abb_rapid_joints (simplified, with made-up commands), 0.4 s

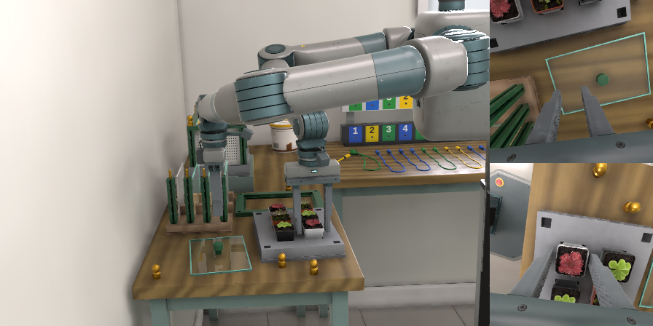R joints 87 -6 -111 107 -99 71 13, 392 138 57, 0 -1 -100, 98 21 0, 60. L joints 85 27 -99 93 -95 79 -106, 632 120 99, 1 0 -100, -14 99 0, 33. Torso joints 781. Base. Camera 334 1522 586, 15 -96 -25, -99 -14 -5
T_ROB_R: MoveAbsJ [87.5,-6.4,-111.4,106.7,-98.9,71.2,13.1], v10, fine, tool0;
T_ROB_R: g_MoveTo 59.8;
T_ROB_L: MoveAbsJ [85.3,27.3,-99.0,92.9,-95.4,79.1,-105.6], v10, fine, tool0;
T_ROB_L: g_MoveTo 32.8;
Set_torso [780.8];
Set_base [0.0,0.0,0.0];

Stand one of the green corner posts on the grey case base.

T_ROB_R: MoveAbsJ [89.0,-6.2,-110.0,107.6,-97.4,72.0,13.2], v20, fine, tool0;
T_ROB_L: MoveAbsJ [86.4,26.3,-98.4,91.7,-94.2,80.1,-106.1], v20, fine, tool0;
Set_base [0.0,0.1,0.0];
